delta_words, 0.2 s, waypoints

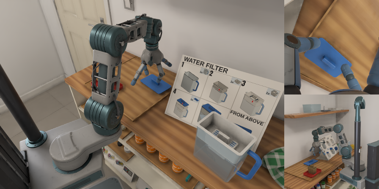R 22 616 864, -1 100 -1, -63 1 78, 67, tips 0 -43 157, 124 0 138, 0 43 157, -124 0 138. Base. Camera 749, -3 65 76, 100 5 0

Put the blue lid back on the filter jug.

R right 11 down 26 away 47 tipaway 0 open 1t500499500i500500500m500500500r500500500 B500500500
